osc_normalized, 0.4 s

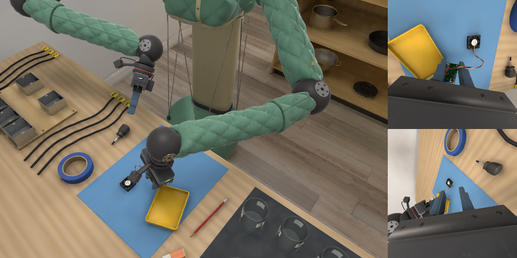R 710 88 161, 73 7 -68, -57 -50 -66, 32. L 859 259 71, 6 -25 -97, -47 -86 19, 29. Camera 1195 588 847, -57 -31 -76, -48 88 0

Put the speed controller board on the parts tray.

[-0.090, -0.008, 0.120, 0.000, 0.000, 0.000, 0.42, 0.100, 0.295, -0.151, 0.053, -0.336, -0.374, 0.99]
